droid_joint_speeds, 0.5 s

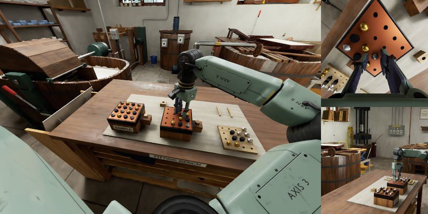R joints 39 112 -73 110 -63 97 -80, 623 154 124, 0 0 -100, 42 91 0, 32. Torso joints 606. Base. Camera 229 43 486, 66 39 -64, 51 -86 0

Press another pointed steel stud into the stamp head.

[0.10, 0.04, 0.13, -0.15, 0.07, 0.16, -0.17, 0.73, 0.000, 0.000, 0.000, 0.000]
